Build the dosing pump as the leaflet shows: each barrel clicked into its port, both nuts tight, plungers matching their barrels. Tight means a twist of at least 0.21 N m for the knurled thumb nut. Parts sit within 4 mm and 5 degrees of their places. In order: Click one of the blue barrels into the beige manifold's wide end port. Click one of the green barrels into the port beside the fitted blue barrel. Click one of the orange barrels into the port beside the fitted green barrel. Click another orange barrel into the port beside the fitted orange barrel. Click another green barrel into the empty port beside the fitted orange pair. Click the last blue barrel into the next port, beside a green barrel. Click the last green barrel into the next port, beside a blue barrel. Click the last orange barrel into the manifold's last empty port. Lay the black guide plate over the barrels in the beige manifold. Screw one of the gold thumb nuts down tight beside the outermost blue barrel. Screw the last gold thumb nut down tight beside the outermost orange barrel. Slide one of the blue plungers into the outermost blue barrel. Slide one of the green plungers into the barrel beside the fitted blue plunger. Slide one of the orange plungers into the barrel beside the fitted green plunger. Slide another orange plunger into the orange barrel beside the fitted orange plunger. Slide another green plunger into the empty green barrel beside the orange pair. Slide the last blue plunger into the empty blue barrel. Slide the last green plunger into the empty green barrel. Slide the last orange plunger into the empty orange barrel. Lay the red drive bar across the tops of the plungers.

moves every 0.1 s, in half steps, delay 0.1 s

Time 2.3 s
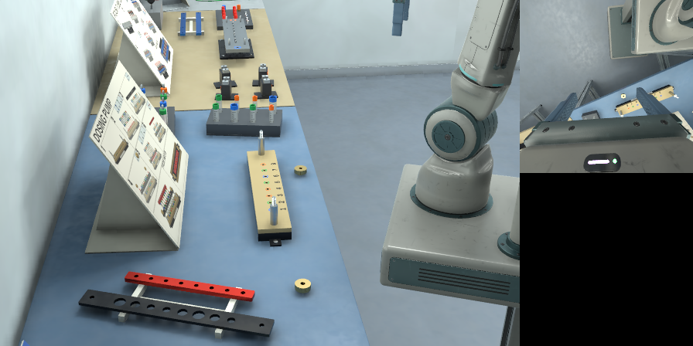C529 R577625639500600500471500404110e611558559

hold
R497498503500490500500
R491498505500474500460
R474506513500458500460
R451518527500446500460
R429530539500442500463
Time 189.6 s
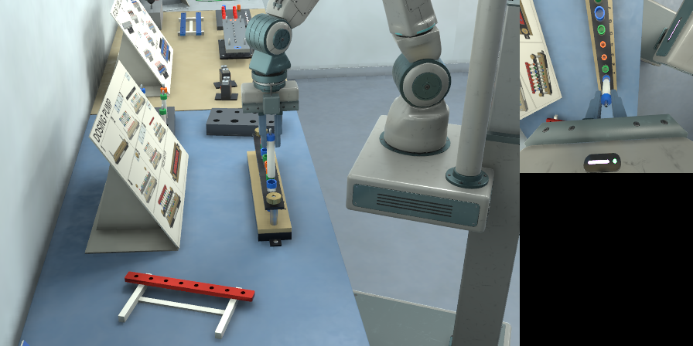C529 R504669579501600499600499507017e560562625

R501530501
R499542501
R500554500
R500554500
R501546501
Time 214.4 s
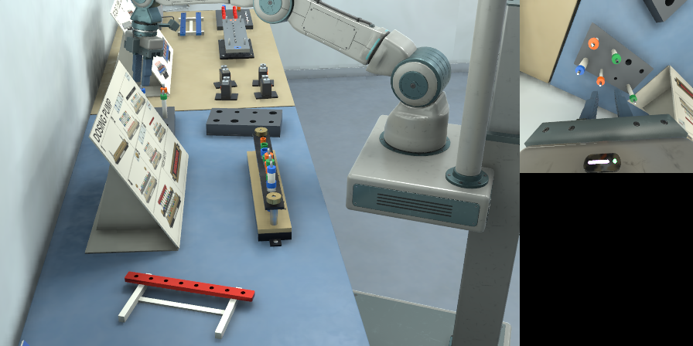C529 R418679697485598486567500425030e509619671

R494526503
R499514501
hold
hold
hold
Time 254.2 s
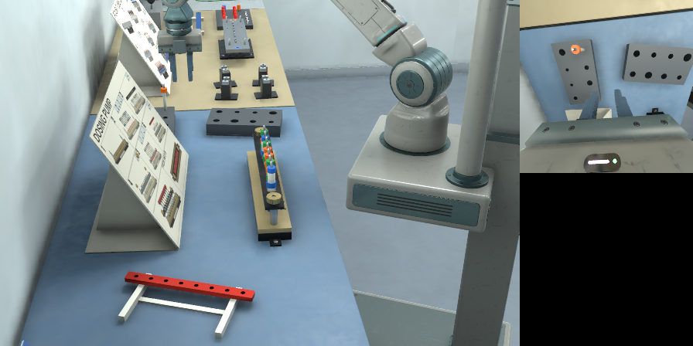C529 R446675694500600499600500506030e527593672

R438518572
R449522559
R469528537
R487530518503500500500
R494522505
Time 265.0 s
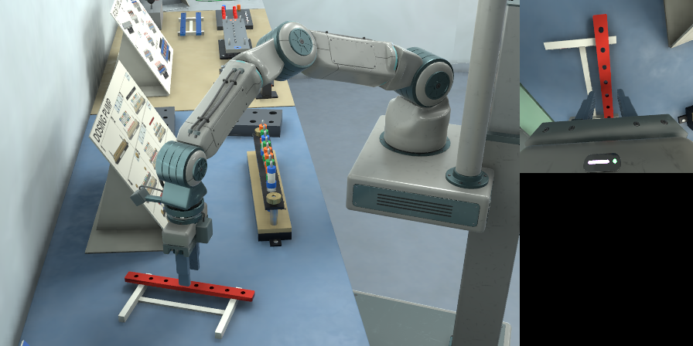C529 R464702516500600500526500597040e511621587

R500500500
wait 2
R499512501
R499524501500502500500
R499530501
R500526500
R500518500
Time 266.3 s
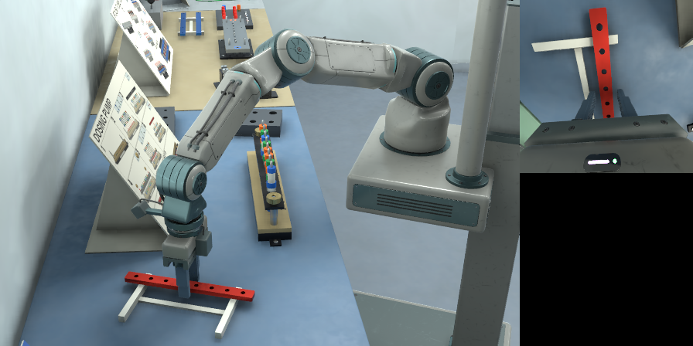C529 R464709516500600500527500596040e510624586

hold
hold
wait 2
R500480500
R501456501
R503424506
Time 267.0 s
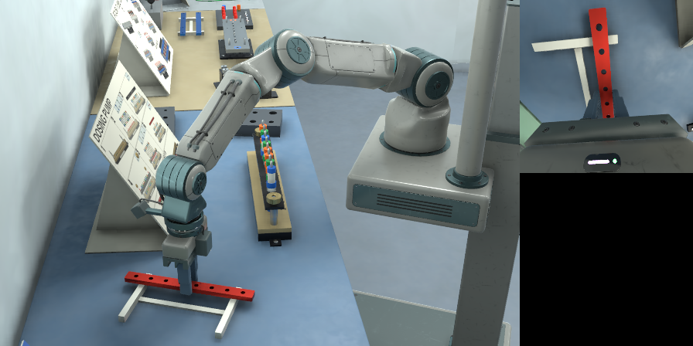C529 R464708516500600500527500596021e510624586

R505404514
R508402526500508500500
R510418534500518500500
R512444536500538500500e510450534
R509464533500558500500
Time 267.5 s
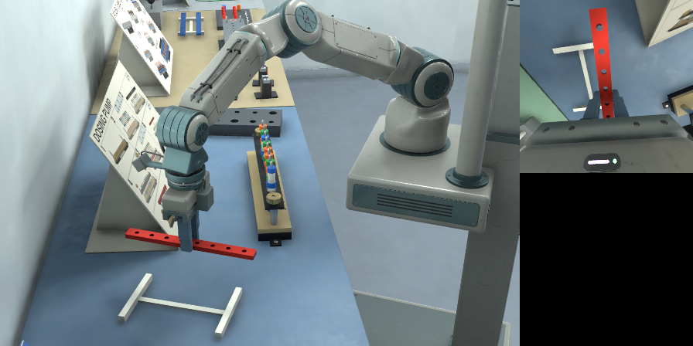C529 R466686521500600500533500594021e514609592

R509476533500568500500
R510480534500570500500
R514484539501570499500
R514488541500570500500
R514488544500570500500
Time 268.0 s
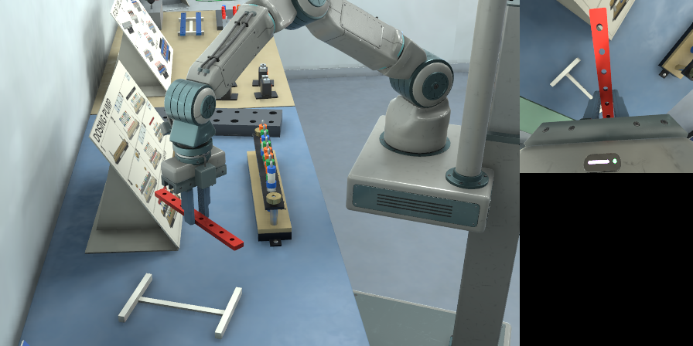C529 R469680530500600500581500559021e518598599

R515488549500570500500
R517488550500568500500
R517490550500568500500
R517490550500570500500
R517490550501570499500
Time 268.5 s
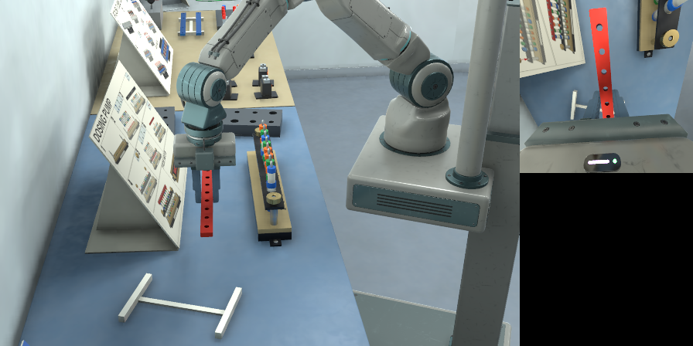C529 R473677543500600500600500498021e526586605

R517488550501568499500
R517488550500568500500
R517488550500570500500
R518488552500570500500
R522488559500568500500
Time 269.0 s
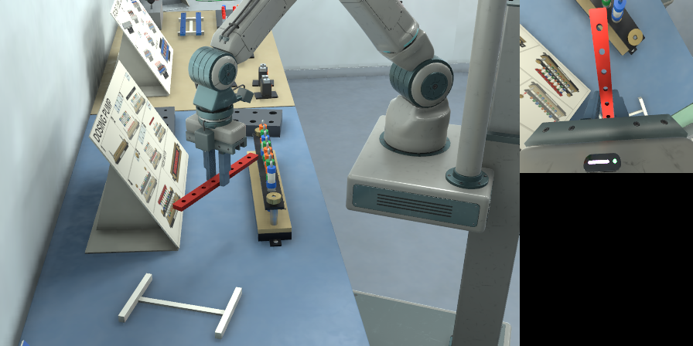C529 R478675556500600500578500438021e535577610

R523486569500568500500
R526486574500568500500
R526488574500568500500
R525488570500568500500
R523488566500568497500
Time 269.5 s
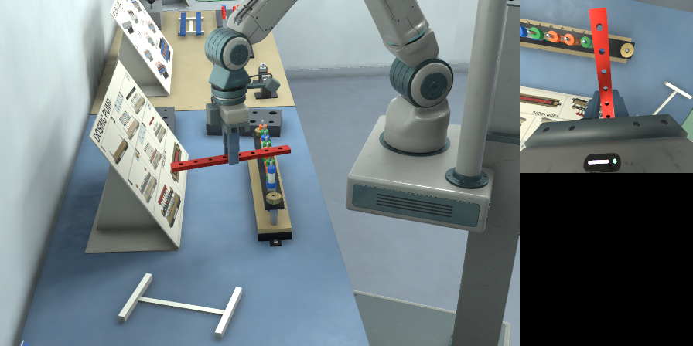C529 R484672574500600500525500403021e547568616

R522490562500568497500
R519492559500568500500
R519494553500570500500
R517496547500570500500
R514498544500568500500
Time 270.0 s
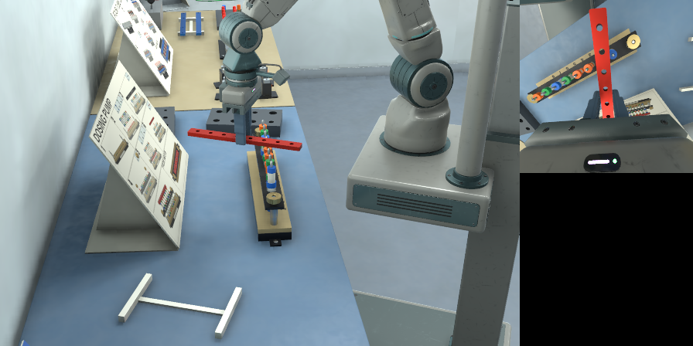C529 R490670590500600499462500408021e557563620

R513498540500568500500
R512500533500568500500
R510502529500568500500
R509502524500568500500
R508504523500566500500
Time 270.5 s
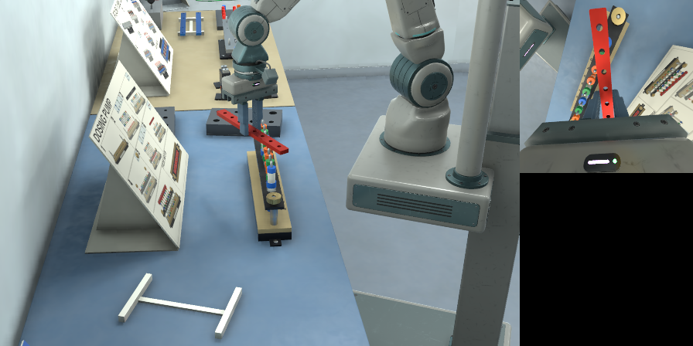C529 R493670600500600499414500449021e562561622

R505510517500556500500
R504512513500540500500
R503512506500522500500
R501510501
R500506500
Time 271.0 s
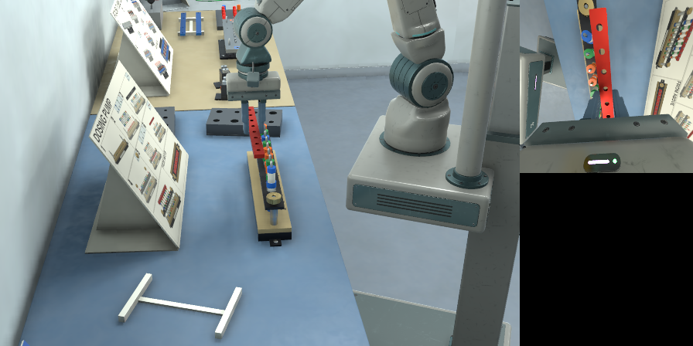C529 R495673604500600499400500491021e562561622

hold
hold
hold
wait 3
R517504503
R532508505499502499500
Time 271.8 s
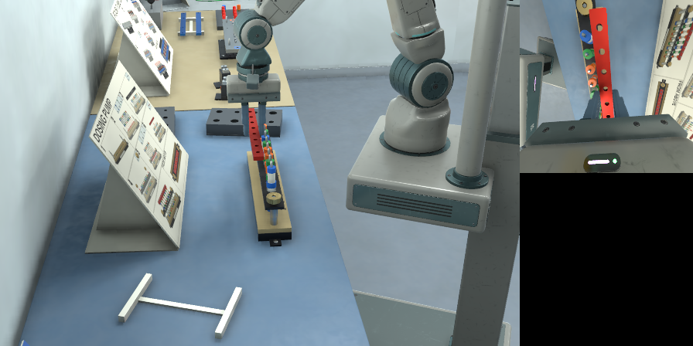C529 R495674604500600499400500491021e562561622

R538514505
R528518504
R516520502
R506520500
R501520501
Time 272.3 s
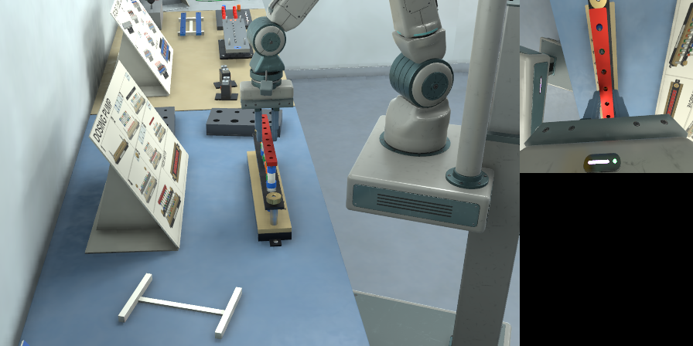C529 R502678605500600498400500492021e565560623

R499516501
R500508500
hold
hold
R501504501500500500519
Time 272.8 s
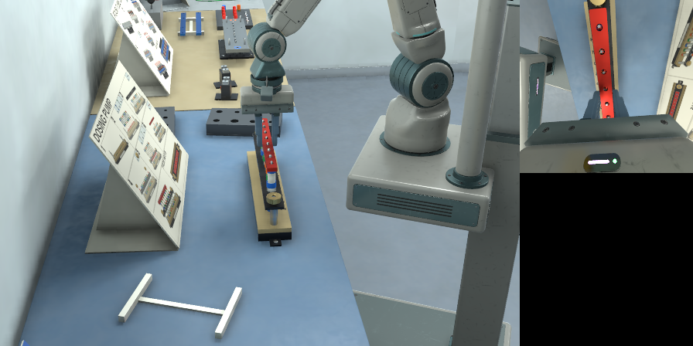C529 R502681605500600499400500492021e563561622

hold
hold
R500500500
R500498500
R500484500
R500466500
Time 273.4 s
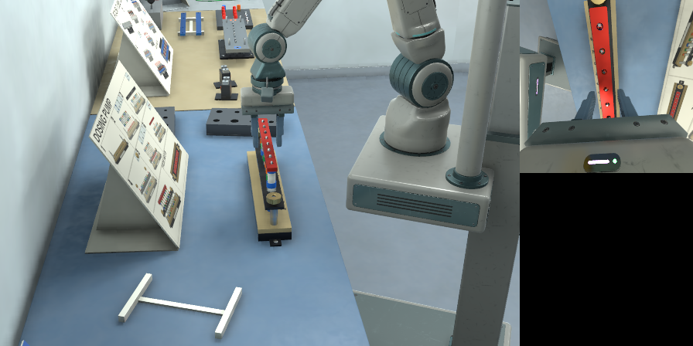C529 R502681605500600499400500492040e562561622

R508442503
R520422506499500499540
R538420511499500499540
R549432514500500500540
R545454513500500500514
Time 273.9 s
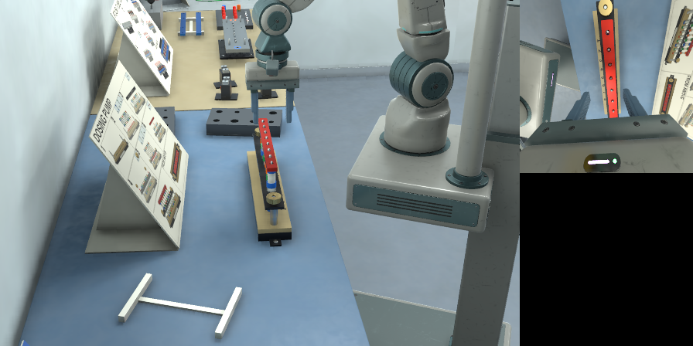C529 R506665607500600498400500492076e576558627

R532470508
R515484505
R508492503
hold
hold
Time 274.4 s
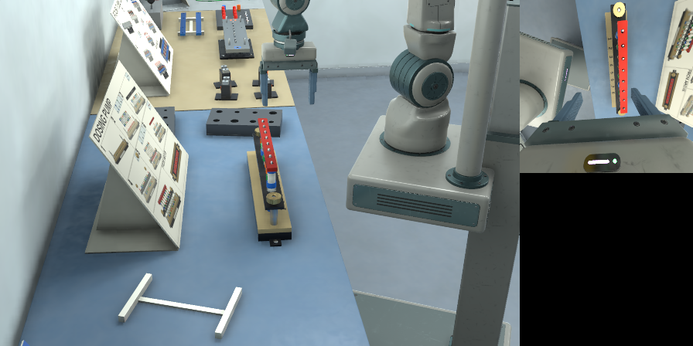C529 R514658609500600499400500492090e588557631

R500500500
hold
hold
hold
hold
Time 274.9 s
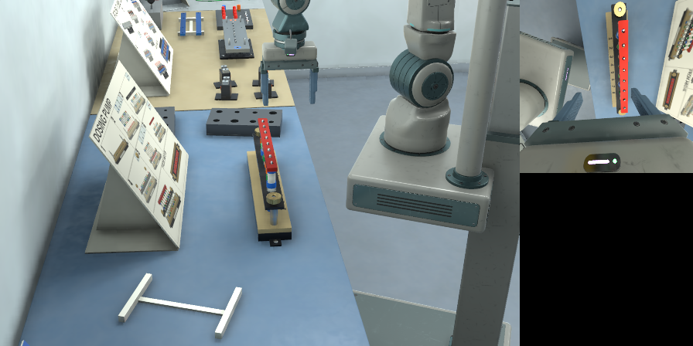C529 R514658609500600499400500492090e588557631

hold
hold
hold
hold
hold
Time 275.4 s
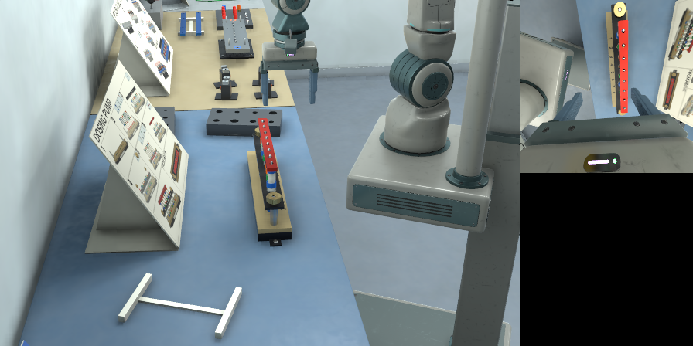C529 R514658609500600499400500492090e588557631

done
